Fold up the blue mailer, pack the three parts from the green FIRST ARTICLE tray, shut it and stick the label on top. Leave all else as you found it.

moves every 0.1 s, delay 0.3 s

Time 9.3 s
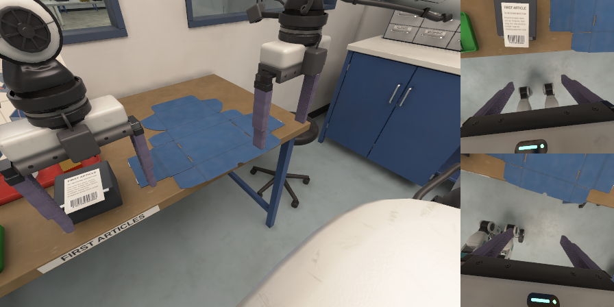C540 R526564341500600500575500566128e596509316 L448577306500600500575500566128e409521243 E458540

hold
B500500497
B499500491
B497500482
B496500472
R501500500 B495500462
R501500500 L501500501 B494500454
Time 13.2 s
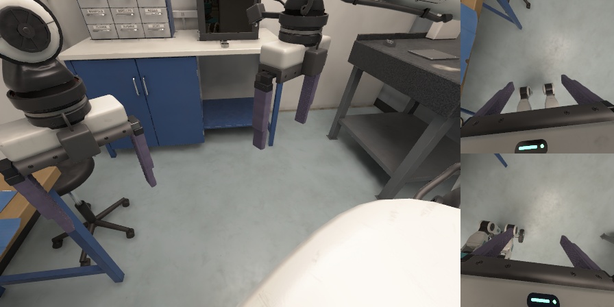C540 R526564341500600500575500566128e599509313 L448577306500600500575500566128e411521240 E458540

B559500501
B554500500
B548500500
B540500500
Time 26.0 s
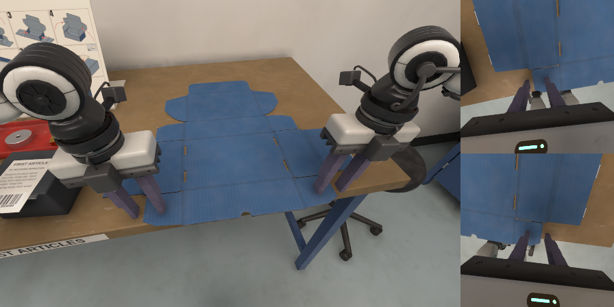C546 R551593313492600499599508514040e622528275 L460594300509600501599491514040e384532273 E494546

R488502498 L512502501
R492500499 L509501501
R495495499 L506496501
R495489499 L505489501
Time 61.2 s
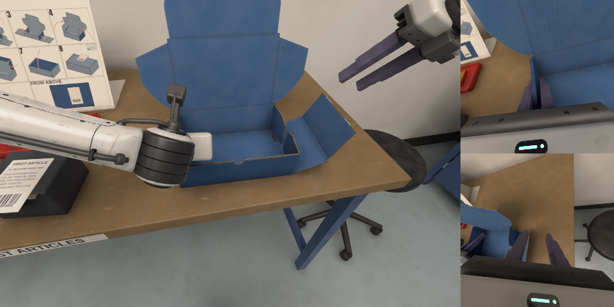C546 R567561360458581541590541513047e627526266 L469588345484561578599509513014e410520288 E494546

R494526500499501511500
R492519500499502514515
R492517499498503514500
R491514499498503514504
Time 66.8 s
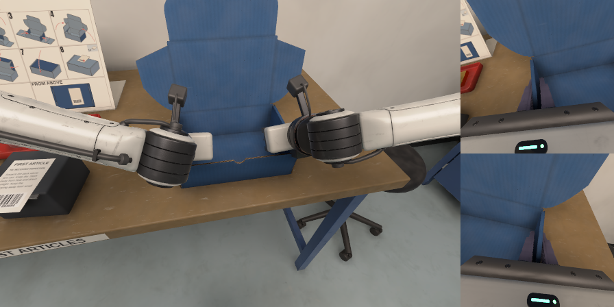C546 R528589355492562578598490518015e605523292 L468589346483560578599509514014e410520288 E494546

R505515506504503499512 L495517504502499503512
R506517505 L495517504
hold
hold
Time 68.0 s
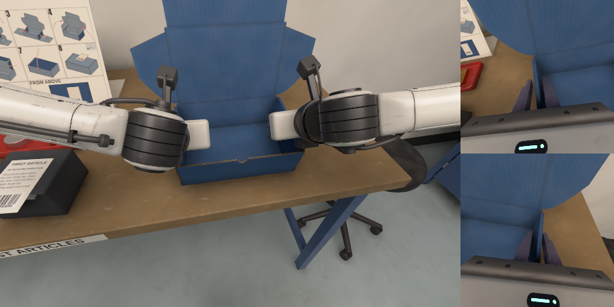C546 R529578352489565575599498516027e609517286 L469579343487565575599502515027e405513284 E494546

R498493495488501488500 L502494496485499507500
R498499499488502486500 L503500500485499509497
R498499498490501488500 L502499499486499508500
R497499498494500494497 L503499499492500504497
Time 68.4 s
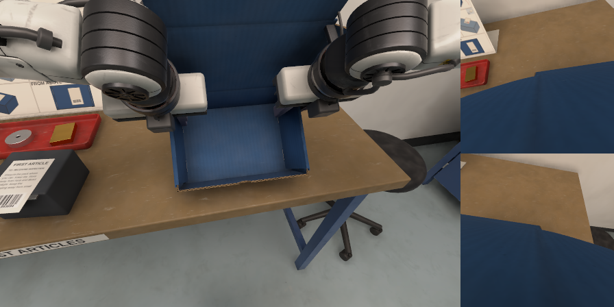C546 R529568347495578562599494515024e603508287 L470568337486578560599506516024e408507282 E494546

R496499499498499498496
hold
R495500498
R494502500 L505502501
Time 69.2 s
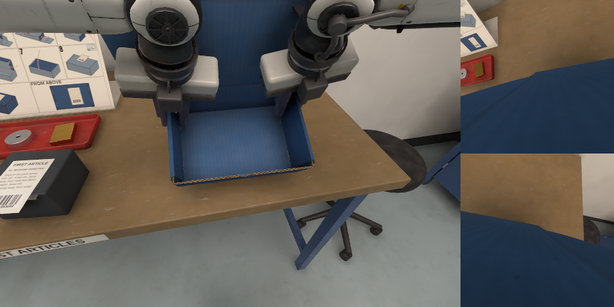C546 R530568347507585552597483515025e597506290 L470568338478586547597516515022e412507284 E494546

R495516507501499503500 L503516508e500506502
R496508502e498501501 L503507503501500499500
L503501501501500500510
L503501500500500501506
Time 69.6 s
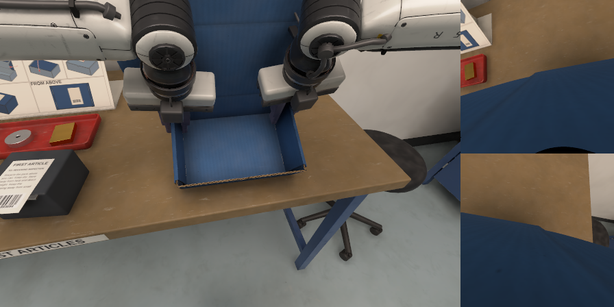C546 R528577351502586551598488515023e598511292 L470578342482586548598512515022e411512286 E494546

hold
hold
R500500500500500500500 L500500500500500500500
hold
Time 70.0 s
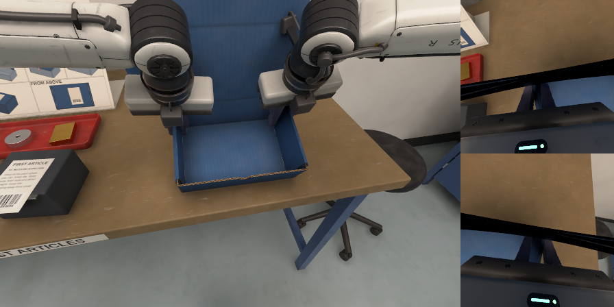C546 R529578352501586551598489515024e598510292 L469578343483586548598510516015e410512285 E494546

hold
hold
hold
R501508504500500501500 L498508503501500499500
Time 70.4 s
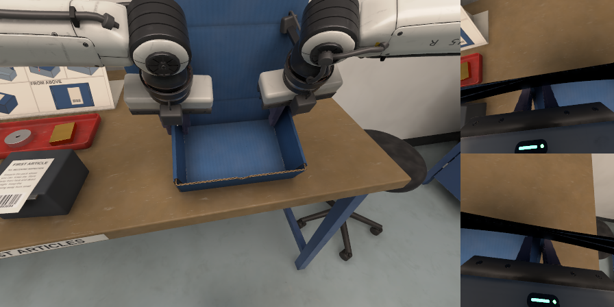C546 R528578352501586551598490516022e598511292 L469578343484586548598510515022e410512285 E494546

R501515508500500502500 L496516507501500498500
R501521509500501502500 L496521508
R501522507500501502500 L497521507500500499500
R501519504 L499518504
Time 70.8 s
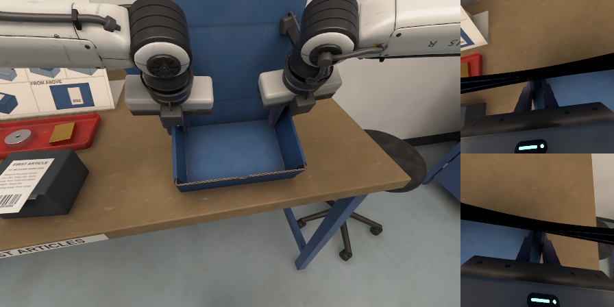C546 R529581353500586551598491516022e598513292 L469582344485586548598508515022e409514286 E494546

R501514503 L498514502
R500507501 L499507501
hold
R500501500
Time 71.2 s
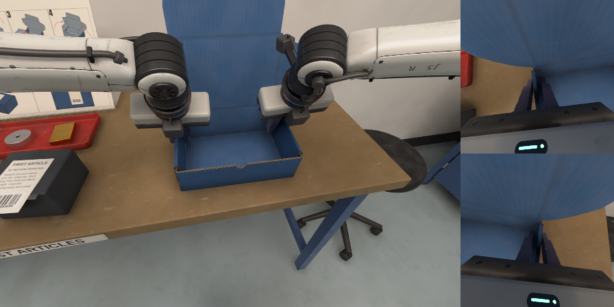C546 R529589356498586551599493515022e598517294 L468589346486586548599507515022e408519287 E494546

R500501500500500500478 L500501500500500500478
hold
hold
hold
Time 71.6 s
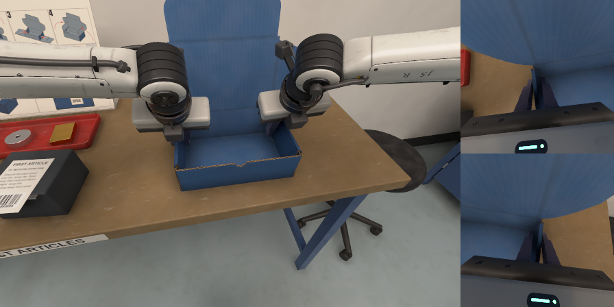C546 R529590356498586551599493515022e598517294 L468590346486586548599507515022e408519287 E494546

hold
R502501500500500498500
hold
hold
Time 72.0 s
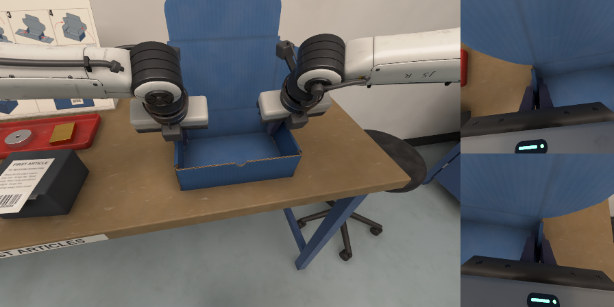C546 R528590356495586550599496516010e600518293 L469590346490587549599503514009e406520286 E494546

R502501501
hold
hold
R503504501 L497504500
R503508501 L497508500
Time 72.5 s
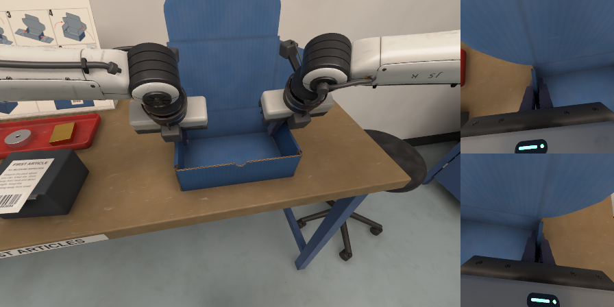C546 R528590356494586550599497517009e600518293 L469590346491587549599503514009e406520286 E494546

R503513501 L497512500
R503517501 L497516499
R503518501 L497517499
R503517501
R503512501 L497511499e511497504
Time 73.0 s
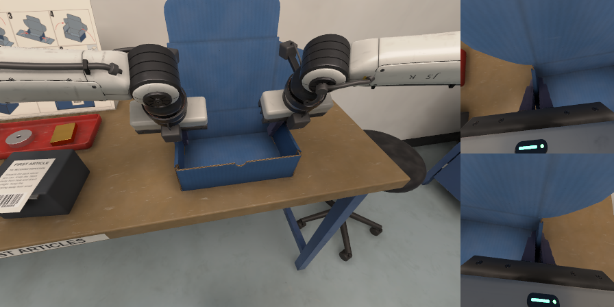C546 R528590357494586550599497517009e600519294 L469591347491587549599502514009e406521287 E494546

R503506501 L497506500
R503505501 L497505499
hold
hold
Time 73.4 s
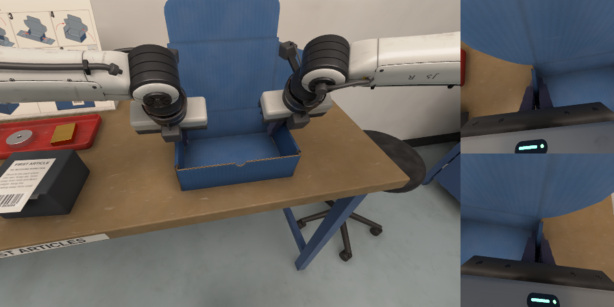C546 R528590356494586550599497517009e600518293 L469590347491587549599502514009e406520286 E494546

R503504501 L497503500499499506511
R503502501 L497501499500499506500
L495499499506499508500
L497497499513500508500
L497497499516500507500
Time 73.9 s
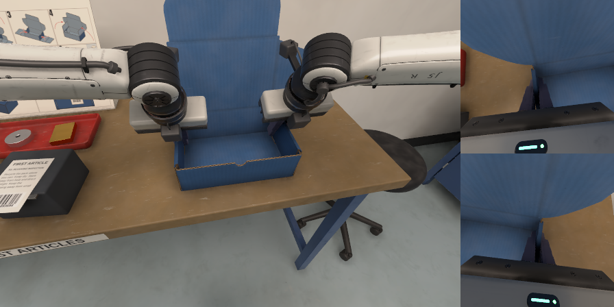C546 R528590356494586550599497517009e600518293 L468590346489586549599504515020e406519286 E494546

L497496499517500506500
L497496498517501505500
L498496498515501504500e506499503
L498497499509501502500
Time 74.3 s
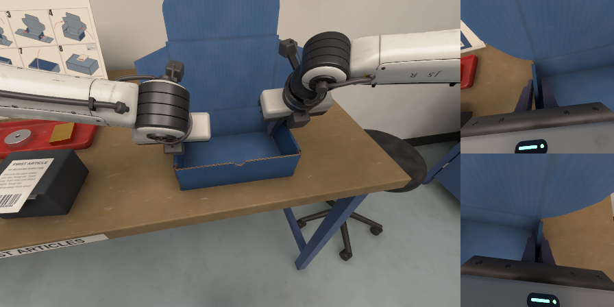C546 R528589356494586550599497517009e600518293 L467589346482569570598510516021e409519287 E494546

L498499500503500501500
L497504500504499502500
L498507501507499502500
L497511501508499502500
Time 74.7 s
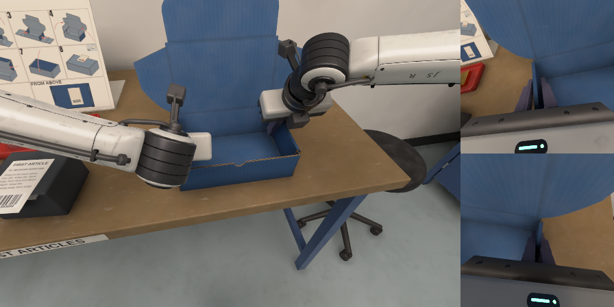C546 R528590356494586550599497517009e600518293 L467588346482559579598510516021e410519288 E494546

L497513500509499503500
hold
L497515498506499503500
hold
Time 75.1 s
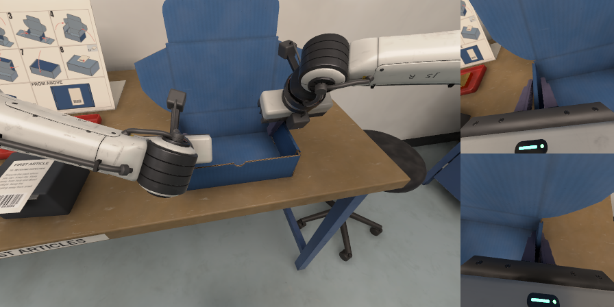C546 R528590356494586550599497516009e600518294 L467587347482554582598509516020e411521289 E494546

hold
hold
R504502502500501495510
R505502503500501495511
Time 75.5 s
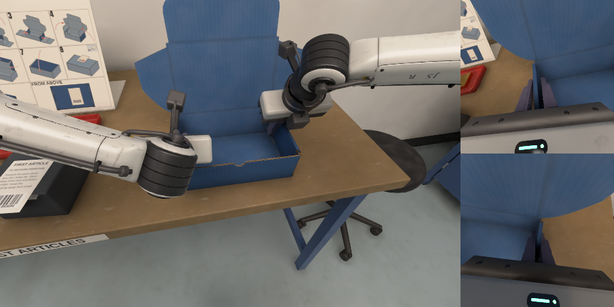C546 R528590356494586550599497516009e600518293 L467587347482555582598509516020e411521289 E494546

R507501503
L497515499
L497517499
R507502504 L497520499
R507502504
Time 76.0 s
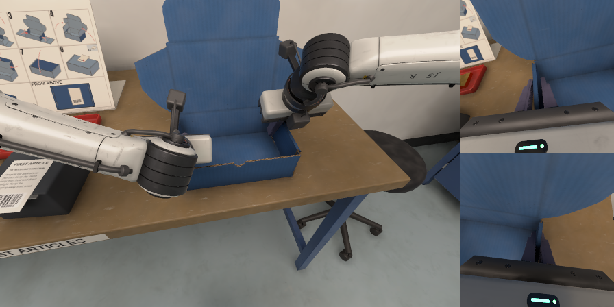C546 R528589356494586550599497516009e600518293 L468587347482555582598509516020e411521289 E494546

hold
hold
hold
hold
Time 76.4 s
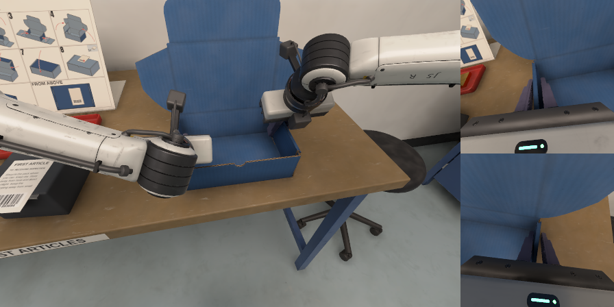C546 R529590356496586550599495516021e599518294 L468588347482556581598509516020e410521289 E494546

hold
hold
hold
hold
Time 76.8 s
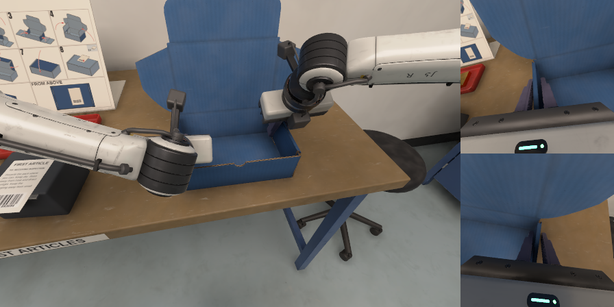C546 R529590356498587550599494516021e599518294 L468588346482556581598509516020e411521289 E494546

hold
hold
hold
hold
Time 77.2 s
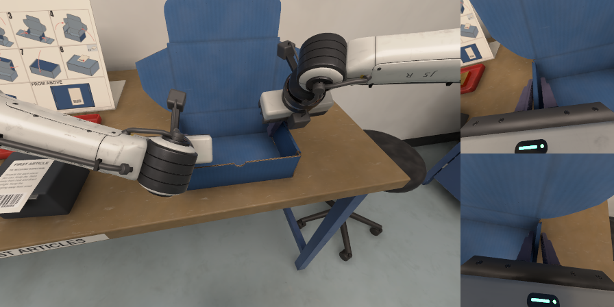C546 R529590356498587550599493516021e599518294 L468588346482556581598509516020e411521289 E494546

hold
hold
hold
hold
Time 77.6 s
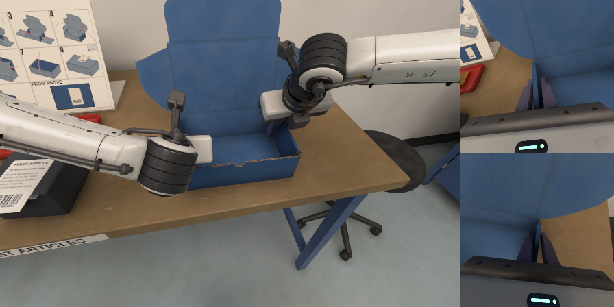C546 R529590356498587550598493516021e599518294 L468588346482556581598509516020e411521289 E494546

L496517500
hold
hold
hold
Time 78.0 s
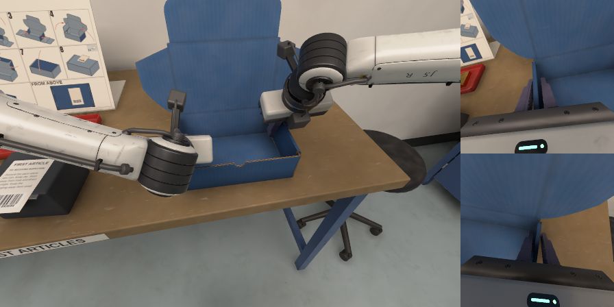C546 R529590356498587550598493516021e599518294 L468588346482556581598509516020e411521289 E494546

hold
hold
hold
hold
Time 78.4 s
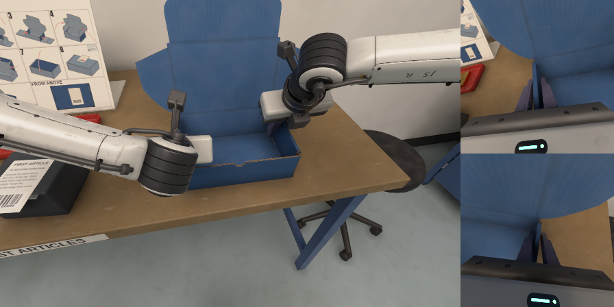C546 R529590356498587550598493516021e599518294 L468588346482556581598509516020e411521289 E494546

hold
hold
L495518500509500506503
L495520499510500507504
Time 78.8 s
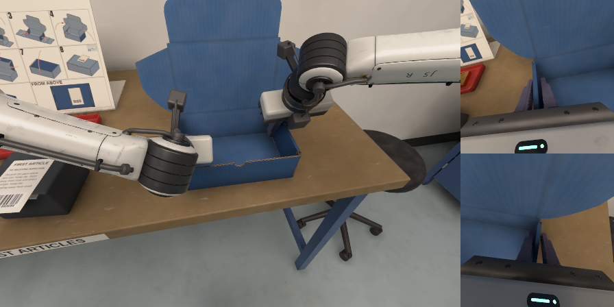C546 R529590356498587550598493516021e599518294 L468588346482556581598509516020e411521289 E494546

L495521499510499508500
L494523499510499509500
hold
hold
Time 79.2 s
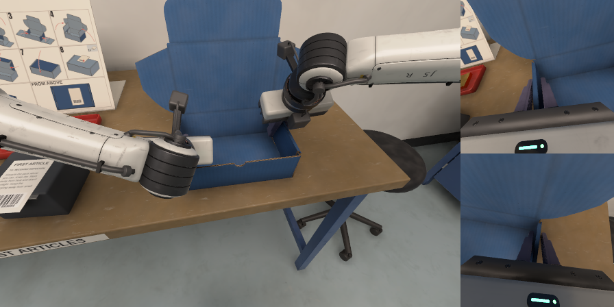C546 R529590356498587550598493516021e599518294 L468588347481555581598511515022e412521289 E494546

hold
hold
hold
hold
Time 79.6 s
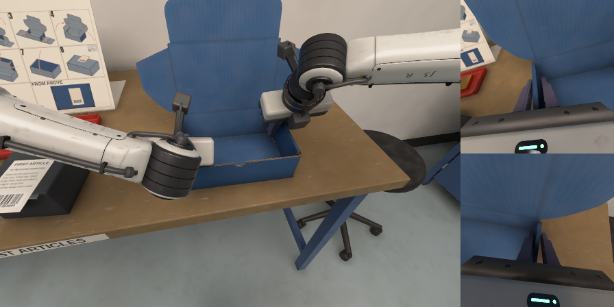C546 R530590356498587550598493516021e599518294 L468588347481554582598513514024e412521290 E494546

R503499503508500500503
R505499502516499500500
R505498502518499500500
R504498502517499500500
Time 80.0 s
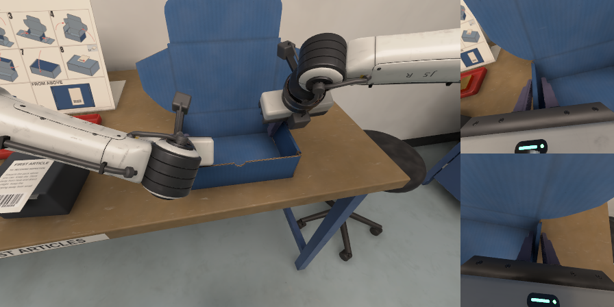C546 R530590356497582557598492516022e600518294 L468588347481554582598513514024e412521289 E494546

R503497502518499500500e505506498
R503497502517499500500
R503502503514500499500
R503507504511500499500
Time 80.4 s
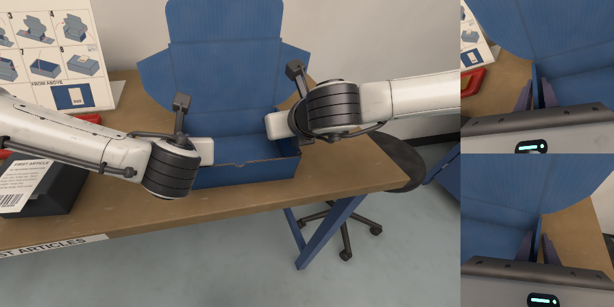C546 R530589355495566575598489516025e604521292 L468588347481554582598513514024e412521289 E494546

R503515503509501498500
R502520501510501497500e488515511
R501523500510500498500e479501513
R503526500510501499500e471489515
